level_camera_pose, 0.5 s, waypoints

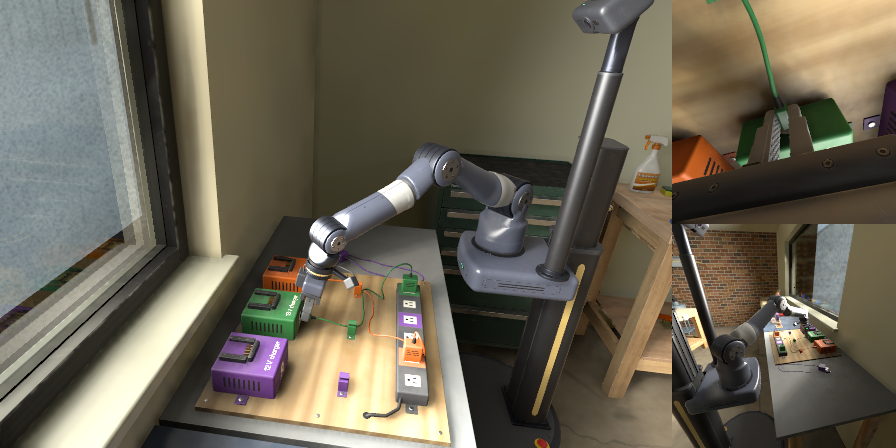R -44 640 871, -21 98 2, -13 -1 -99, 13. Base. Camera 693, 2 41 91, 100 -4 0
R489660468479598502487499401013 B500500500

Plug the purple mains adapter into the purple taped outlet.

R489659468478598502487499401028
